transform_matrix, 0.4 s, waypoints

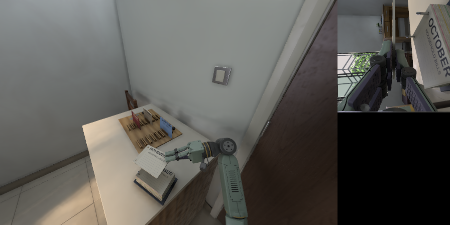R 563 80 138, -28 94 -19, 10 -17 -98, 3. Base. Camera 245 18 552, 85 17 -50, 20 -98 0
matrix: 0.954 0.098 -0.283 0.563 0.296 -0.167 0.940 0.080 0.044 -0.981 -0.188 0.138; gripper: 0.003
base: 0.000 0.000 0.000

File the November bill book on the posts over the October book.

matrix: 0.942 -0.034 -0.333 0.543 0.329 -0.096 0.940 0.065 -0.064 -0.995 -0.079 0.101; gripper: 0.000
